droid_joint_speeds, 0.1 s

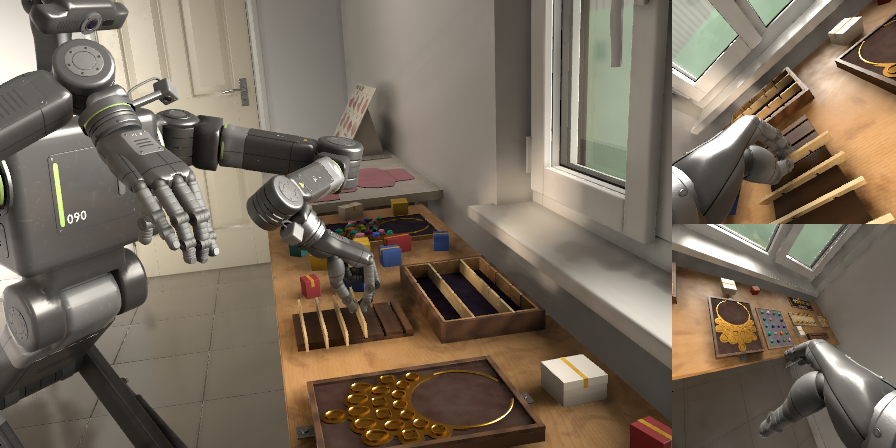R joints 103 40 -67 117 -112 101 -110, 487 -131 257, -1 0 -100, 100 0 -1, 96, tips 15 -12 123, 21 106 124, 4 106 125, -13 107 122, -28 104 102. L joints 81 41 -85 117 38 -110 114, 491 209 42, 5 5 -100, -71 -71 -7, 0, tips 15 -40 124, 24 -54 125, 6 -54 125, -10 -40 63, -21 -40 57. Torso joints 190. Base. Camera 1087 -566 466, -60 75 -28, 79 61 -8

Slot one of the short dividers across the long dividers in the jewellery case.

[-0.01, 0.00, -0.01, 0.00, -0.01, -0.01, 0.00, 0.00, 0.000, 0.000, 0.000, 0.000, 0.000, 0.000, 0.000, 0.000, 0.000, 0.000, 0.000, 0.000, 0.000, 0.000, 0.000, 0.80, 0.05, -0.27, -0.17, 0.88, -0.22, 0.42, 1.00, 0.000, 0.000, 0.000, 0.000, 0.000, 0.000, 0.000, 0.000, 0.000, 0.000, 0.000, 0.000, 0.000, -0.010, -0.007, 0.004, 0.000, 0.000, 0.00]
